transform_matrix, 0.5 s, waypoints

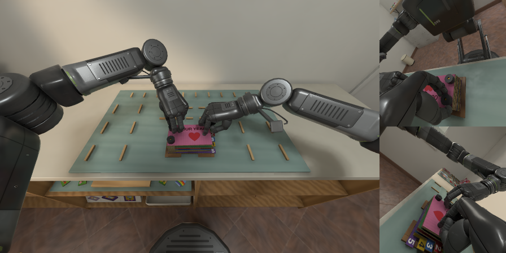R 463 -57 76, -1 35 -94, -1 94 35, 0, tips 21 44 80, 17 51 125, 6 43 74, -10 40 66, -22 39 60. L 492 61 81, 1 1 -100, 82 57 1, 28, tips 16 -26 124, 23 -68 126, 6 -69 125, -10 -42 56, -22 -42 51. Base. Head 0 36. Camera 191 -1 419, 66 0 -75, 0 -100 0
right matrix: -1.000 -0.006 -0.007 0.463 -0.008 0.936 0.352 -0.057 0.004 0.352 -0.936 0.076; gripper: 0.000; thumb: 0.021 0.044 0.080; index: 0.017 0.051 0.125; middle: 0.006 0.043 0.074; ring: -0.010 0.040 0.066; little: -0.022 0.039 0.060
left matrix: -0.567 0.824 0.006 0.492 0.824 0.567 0.008 0.061 0.003 0.009 -1.000 0.081; gripper: 0.028; thumb: 0.016 -0.026 0.124; index: 0.023 -0.068 0.126; middle: 0.006 -0.069 0.125; ring: -0.010 -0.042 0.056; little: -0.022 -0.042 0.051
base: 0.000 0.000 0.000
head: 0.001 0.629

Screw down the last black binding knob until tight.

right matrix: -1.000 -0.005 -0.007 0.463 -0.008 0.939 0.345 -0.057 0.005 0.345 -0.939 0.071; index: 0.015 0.056 0.126; middle: 0.006 0.043 0.075
left matrix: -0.987 -0.161 -0.002 0.491 -0.161 0.987 0.003 0.062 0.002 0.003 -1.000 0.081; gripper: 0.031; thumb: 0.016 -0.024 0.124; index: 0.023 -0.070 0.126; middle: 0.006 -0.070 0.125; ring: -0.010 -0.041 0.063; little: -0.021 -0.039 0.055
